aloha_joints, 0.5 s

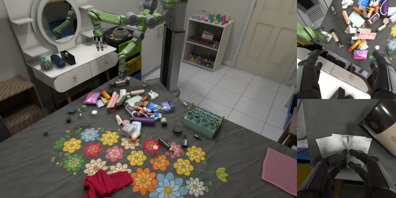R joints -30 24 6 38 156 81 147, 476 31 21, 0 0 -100, 77 64 0, 1, tips 18 -3 147, 18 13 147, -18 11 147, -18 -7 147. L joints -2 72 17 17 59 -153 -55, 677 197 481, -15 9 -98, 50 86 0, 126, tips 18 74 147, 18 -74 147, -18 -74 147, -18 74 147. Torso joints 613. Base. Camera 938 1809 1163, -32 -72 -62, -93 38 3
[-0.037, 1.262, 0.293, 0.296, 1.034, -2.676, -0.965, 1.00, 0.018, 0.074, 0.147, 0.018, -0.074, 0.147, -0.018, -0.074, 0.147, -0.018, 0.074, 0.147, -0.527, 0.422, 0.106, 0.670, 2.731, 1.418, 2.570, 0.01, 0.018, -0.003, 0.147, 0.018, 0.013, 0.147, -0.018, 0.011, 0.147, -0.018, -0.007, 0.147, 0.613, 0.000, 0.000, 0.000]

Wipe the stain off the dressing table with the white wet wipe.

[-0.037, 1.265, 0.289, 0.297, 1.033, -2.674, -0.966, 1.00, 0.018, 0.074, 0.147, 0.018, -0.074, 0.147, -0.018, -0.074, 0.147, -0.018, 0.074, 0.147, -0.526, 0.184, 0.389, 0.952, 2.553, 1.847, 2.388, 0.00, 0.018, 0.000, 0.147, 0.018, 0.007, 0.146, -0.018, 0.003, 0.146, -0.018, 0.000, 0.147, 0.613, 0.000, 0.000, 0.000]
